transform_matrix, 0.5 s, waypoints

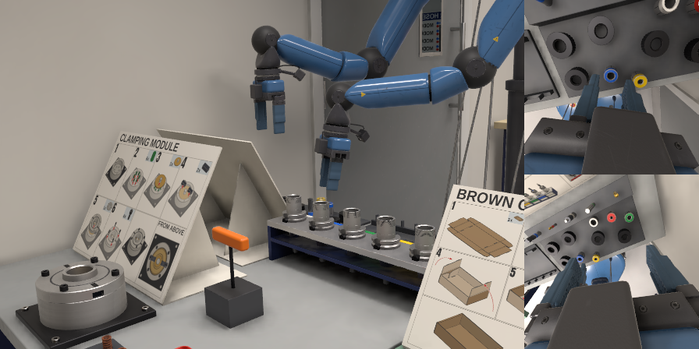R 591 -246 239, 0 0 -100, 0 -100 0, 94. L 492 -120 94, 17 -2 -99, -15 -99 0, 35. Base. Camera 1239 1097 427, -41 -89 -21, -90 43 -5
right matrix: 1.000 0.000 -0.001 0.591 0.000 -1.000 0.000 -0.246 -0.001 0.000 -1.000 0.239; gripper: 0.094
left matrix: 0.974 -0.153 0.169 0.492 -0.151 -0.988 -0.024 -0.120 0.171 -0.002 -0.985 0.094; gripper: 0.035
base: 0.000 0.000 0.000

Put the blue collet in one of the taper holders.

right matrix: 1.000 0.000 0.000 0.591 0.000 -1.000 0.000 -0.246 0.000 0.000 -1.000 0.240
left matrix: 0.971 -0.154 0.181 0.492 -0.151 -0.988 -0.029 -0.120 0.183 0.000 -0.983 0.050
